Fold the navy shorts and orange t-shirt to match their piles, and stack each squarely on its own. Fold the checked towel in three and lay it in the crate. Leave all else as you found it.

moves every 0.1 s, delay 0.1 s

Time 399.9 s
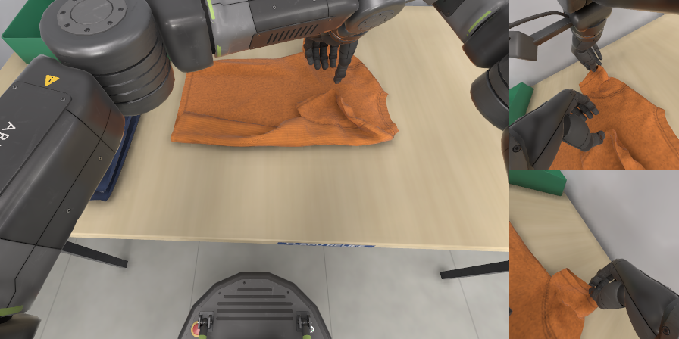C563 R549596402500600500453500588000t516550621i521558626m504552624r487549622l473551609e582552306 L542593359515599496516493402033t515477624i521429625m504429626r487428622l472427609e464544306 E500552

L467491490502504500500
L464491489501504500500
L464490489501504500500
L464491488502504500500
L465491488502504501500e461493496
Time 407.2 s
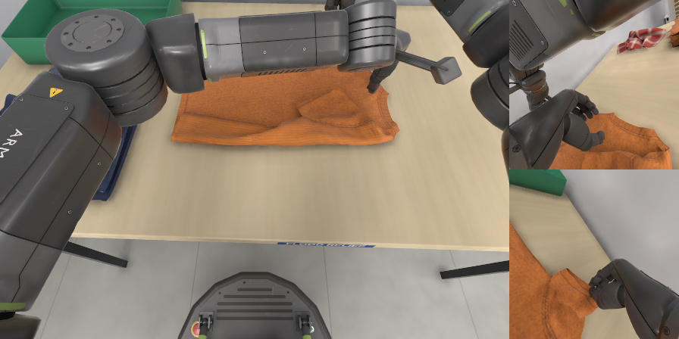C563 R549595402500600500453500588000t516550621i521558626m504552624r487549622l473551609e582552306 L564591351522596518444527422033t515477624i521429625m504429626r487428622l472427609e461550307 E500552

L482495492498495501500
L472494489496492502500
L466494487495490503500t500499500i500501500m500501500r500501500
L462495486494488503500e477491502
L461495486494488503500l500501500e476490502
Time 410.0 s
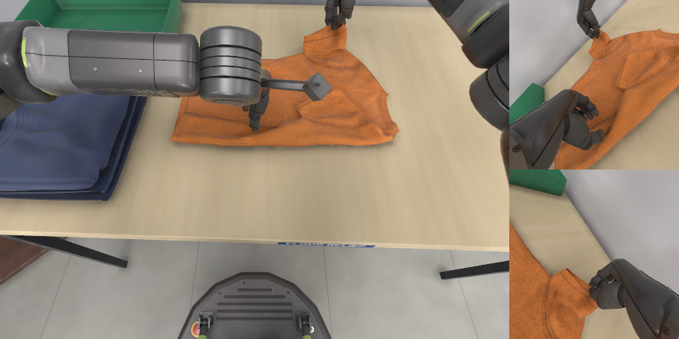C563 R549596402500600500453500588000t516550621i521558626m504552624r487549622l473551609e582552306 L502599333500600498484498401025t515473624i521433625m504432625r487432622l473430609e419548304 E500552

L497509500t500500501i500501500m500502500
L498509499499499500500t500497500i500502500e502502501
L499510499t500501500i500501500m500501500
L500508500
L500504499i500499500
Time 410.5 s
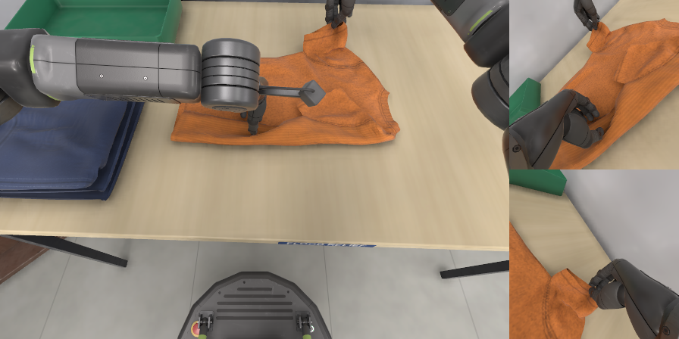C563 R549595401500600500453500588000t516550621i521558626m504552624r487549622l473551609e582552306 L501604333500600496486496401021t515471624i521435625m504434625r487434622l473432609e418550304 E500552

L499501499
hold
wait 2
Lt500499500i500502500m500502500r500502500l500502500
Lt500498500m500501500r500506500l500506500
L500499498t501491498i500505499m500503499
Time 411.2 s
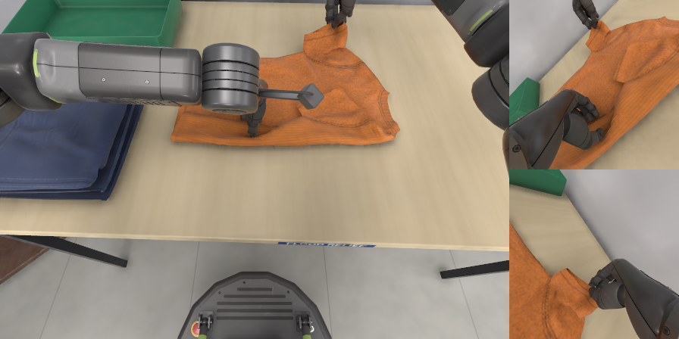C563 R550595401500600500453500588000t516550621i521558626m504552624r487549622l473551609e582552306 L501605333500600496486496401022t515472624i521435625m504435625r487435622l472433609e418551304 E500552

Lt501484496i500508498m500504499r500505500l500505500
Lt501487497
Lt501491498i500505499m500504499r500502500l500502500
Lt500496499i500503499m500503499r500503500l500503500
L499499498t500496499i500503499m500503499r500503500
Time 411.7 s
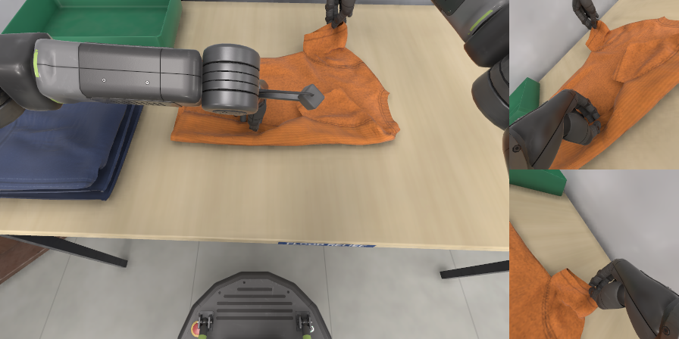C563 R549595401500600500453500588000t516550621i521558626m504552624r487549622l473551609e582552306 L501605333500600496486496401001t516458621i521443624m504440624r487441622l472439609e418551304 E500552

Li500504499m500503500r500503500l500503500
Lt500497499m500502500
L500499498t500496499m500502500r500502500
Lt501493497i499506498m500502499l500501500
Ll500501500
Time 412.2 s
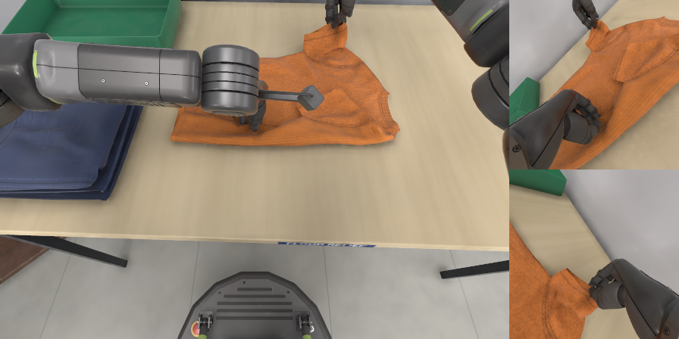C563 R549595401500600500453500588000t516550621i521558626m504552624r487549622l473551609e582552306 L501605332500600496486496401000t516457621i521443624m504443624r487445622l472442609e418551304 E500552

Lt501491497i499507498m500502500r500501500
L499499498t502485493i500511496m500503499l500501500
Lt502482492i500513496m500504499
Lt502480490i499514494m500505498r500502500l500502500
L500499498i499515494
Lt503479490m500505498
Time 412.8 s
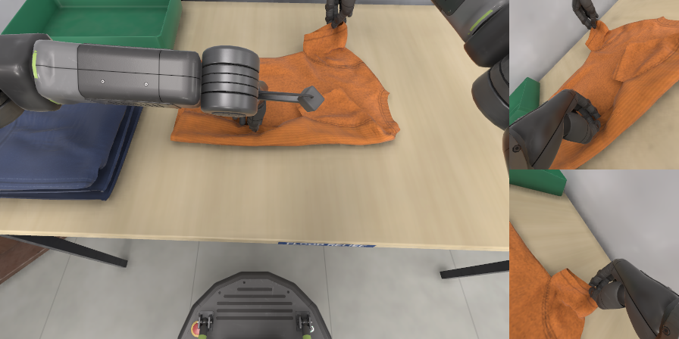C563 R549595401500600500453500588000t516550621i521558626m504552624r487549622l473551609e582552306 L501605332500600496486496401000t516456621i521443625m504446623r487446622l472445609e418551304 E500552

Li499516494
Lr500501500l500501500
Li498517494
Lt503479489m501505498r500502500l501502500
hold
Lt504478489i500518493
L499496499m501505498
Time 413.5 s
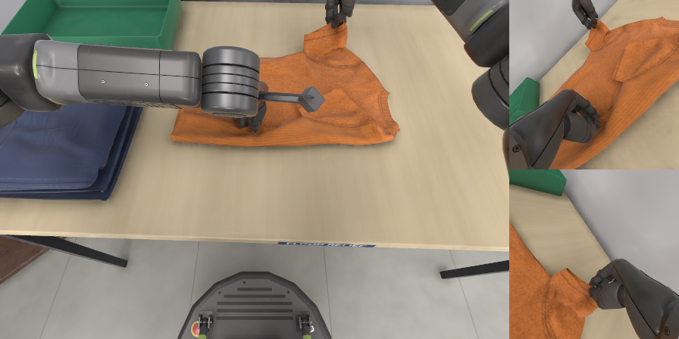C563 R549595401500600500453500588000t516550621i521558626m504552624r487549622l473551609e582552306 L501605332500600496486496401000t515456622i520443625m504447623r487449622l473447609e418551304 E500552

L499493500
L499491501
L500492503t504477489m500505498
L500494505l500501500
L500497506r500501500
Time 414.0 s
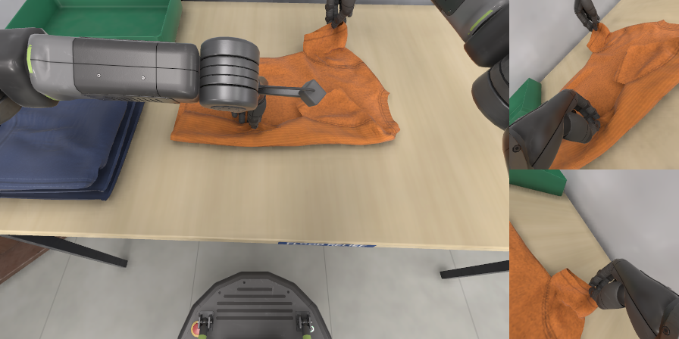C563 R549595401500600500453500588000t516550621i521558626m504552624r487549622l473551609e582552306 L501603332500600496486496401000t515456622i519443626m504448623r487449622l473447609e418549304 E500552

L499498506t504477488i500519492m500506497
L499498506
L499499504
Lm501506498
hold
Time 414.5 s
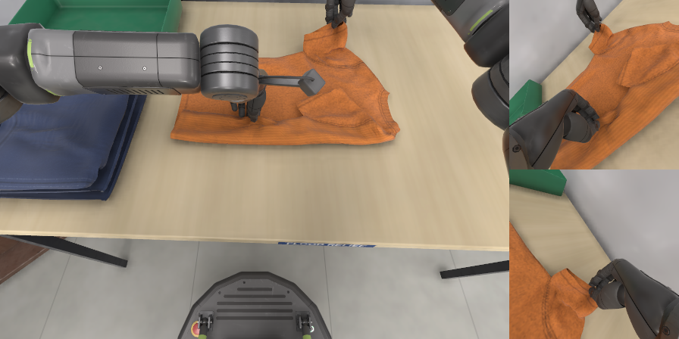C563 R549595401500600500453500588000t516550621i521558626m504552624r487549622l473551609e582552306 L501602336500600496486496401000t514456622i517442626m503448623r487450622l473448609e418549304 E500552

hold
Lt505476488
L500500500t505478490i502518493m501505498
L499503501t503488495i503513495m501502499r500498500l500498501
L499504503t502504501i503502499m501494501r500490500l498491501
L499502506t501513502i503495500m500490501r501491500l500487500
L500499507t499511503i501497500m500493501r500493499l500493500
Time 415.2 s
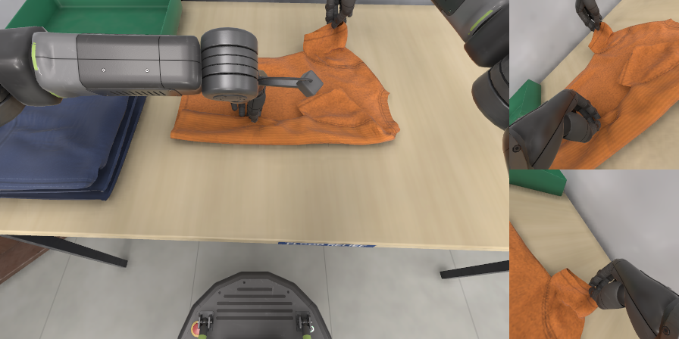C563 R549595401500600500453500588000t516550621i521558626m504552624r487549622l473551609e582552306 L501604337500600496486496401000t515457622i520443625m504445625r487445622l472444610e418550304 E500552

L500498507t500515502i501491500m500491501r500492500l500493500
L500498508t500505500i500497500m500497500r500495500l500497500
L500497508t500507500i500493500m500493500r500491500l500492500
L500496507t500501500i500499500m500499500r500497500l501497500
L500494505t500504500i500496500m500496500r500495500l500495500
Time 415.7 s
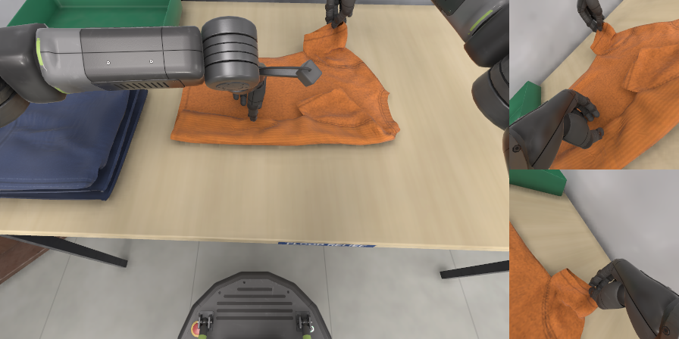C563 R549595401500600500453500588000t516550621i521558626m504552624r487549622l473551609e582552306 L501603342500600496486496401023t515472624i521434626m504434625r488434621l472432609e419550304 E500552

L499492504e502493500
L498491503
L498490502i500498500m500498500l500498500
L498491501i500499500m500499500
L499490501
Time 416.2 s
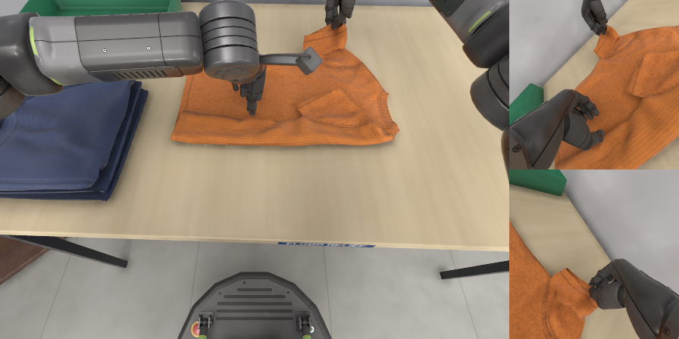C563 R549596402500600500453500588000t516550621i521558626m504552624r487549622l473551609e582552306 L501600344500600496486496401029t515475624i521431625m504431625r488431622l472429609e419548304 E500552

L499491501
L498490501t500501500r500499500
L498490501
L498491500
hold
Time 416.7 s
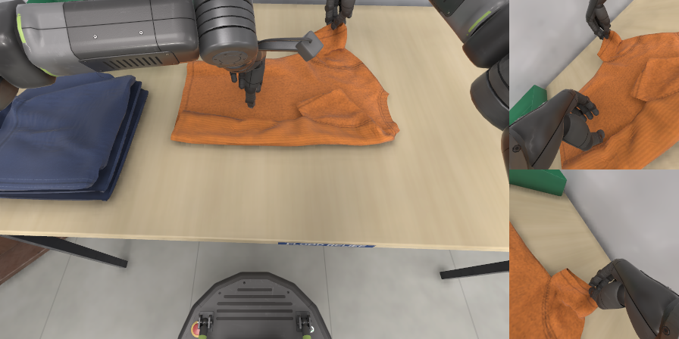C563 R549596402500600500453500588000t516550621i521558626m504552624r487549622l473551609e582552306 L500595345500600496486496401030t515476624i521431625m504431625r488430622l472428609e419546304 E500552

hold
hold
hold
L494496505500499500500
L488492512500498500500t500501500i500499500m500499500r500499500l500499500
L481489520500497500500
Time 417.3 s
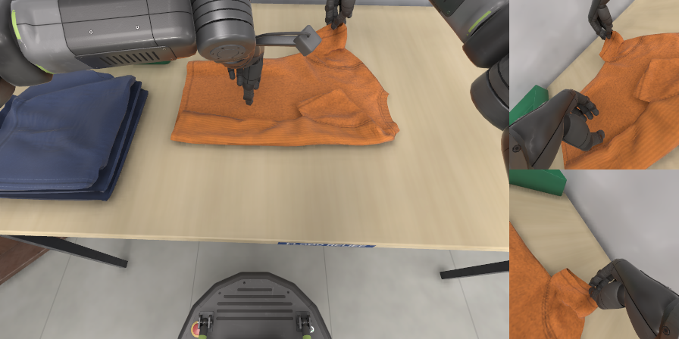C563 R549596402500600500453500588000t516550621i521558626m504552624r487549622l473551609e582552306 L498594347500600496487496401030t515476624i521431625m504431625r488430622l472428609e418545304 E500552

L477488525500497500500
L474488529501496500500t500501500i500499500m500499500
L473490529501496500500t500501500i500499500m500499500r500499500l500499500e493495497
L473494529500496500500m500499500
L473496530500496500500t500501500i500499500m500499500r500499500l500498500
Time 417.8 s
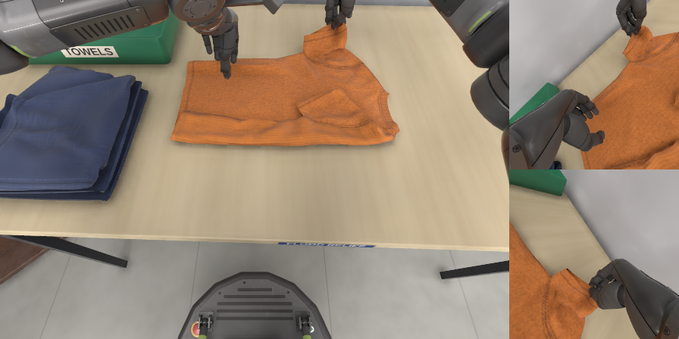C563 R549596402500600500453500588000t516550621i521558626m504552624r487549622l473551609e582552306 L486589361500600496493496400032t515477624i521429626m504429625r488429622l472427609e413544302 E500552

L474499530500496500500t500501500
L475502530501497500500i500499500m500499500r500499500
L477505526501498500500t500501500
L480506522501498500500
L486506517
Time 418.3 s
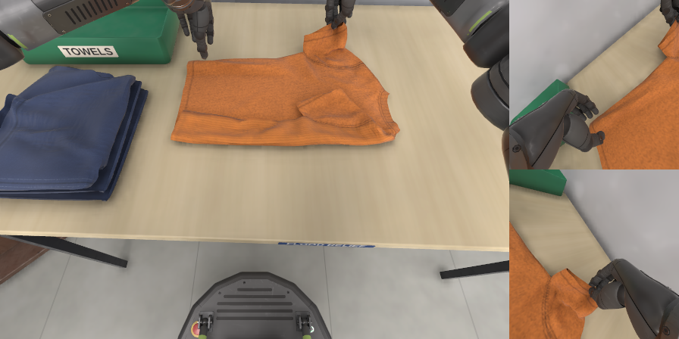C563 R550595401500600500453500588000t516550621i521558626m504552624r487549622l473551609e582552306 L472590377500600496499496400035t515478624i521428626m504428625r488427622l472425609e412546301 E500552

L491505512
L495502505500499501500
hold
hold
hold
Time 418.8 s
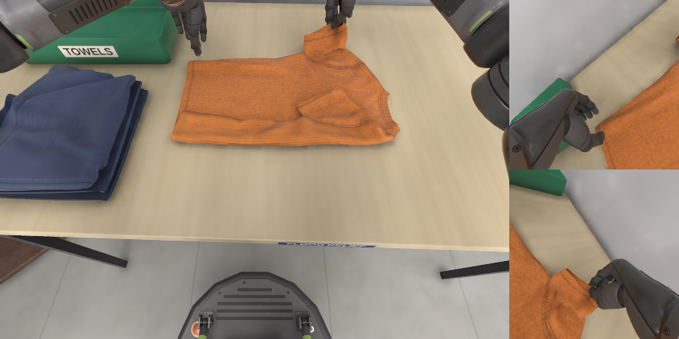C563 R550595401500600500453500588000t516550621i521558626m504552624r487549622l473551609e582552306 L469592381500600496500496400035t515478624i521428626m504428625r487427622l472425609e413547301 E500552

hold
hold
L501499499
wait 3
L500502501
L501506503e505501502
